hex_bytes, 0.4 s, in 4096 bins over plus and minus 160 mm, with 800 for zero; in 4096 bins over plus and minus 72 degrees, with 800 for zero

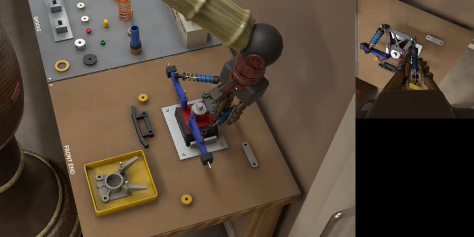R 139 1031 746, -13 98 14, 65 19 -73, 19. Camera 1191, 2 82 58, 100 -2 0

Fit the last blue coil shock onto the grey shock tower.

8277AB8668047F97E0EBF
